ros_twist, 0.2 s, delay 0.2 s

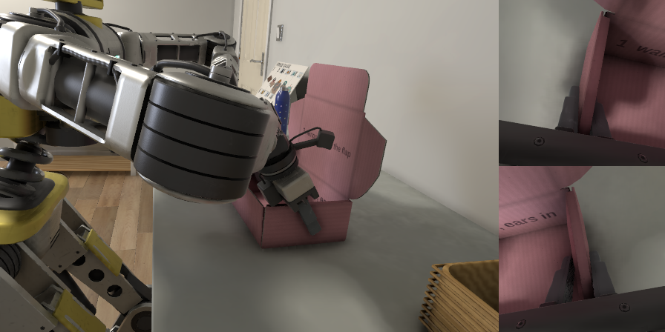R 448 -166 818, 54 9 -84, 14 -99 -1, 21. L 417 67 806, 52 6 -85, 12 -99 0, 9. Base. Camera 215 -724 1098, 20 93 -30, 98 -18 8

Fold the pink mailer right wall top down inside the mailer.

right_twist: {linear: {x: -0.001, y: -0.001, z: 0.002}, angular: {x: 0.02, y: 0.05, z: -0.01}}
right_gripper: {position: 0.010}
left_twist: {linear: {x: 0.000, y: 0.000, z: 0.000}, angular: {x: 0.00, y: 0.00, z: 0.00}}
left_gripper: {position: 0.000}
cmd_vel: {linear: {x: 0.000, y: 0.000}, angular: {z: 0.00}}
